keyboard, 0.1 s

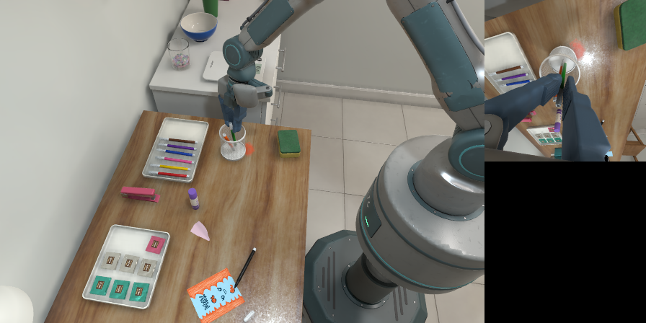R -22 736 667, -9 99 -11, 77 0 -63, 8. Camera 867, 0 81 59, 100 0 0

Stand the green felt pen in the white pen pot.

> f6 x1
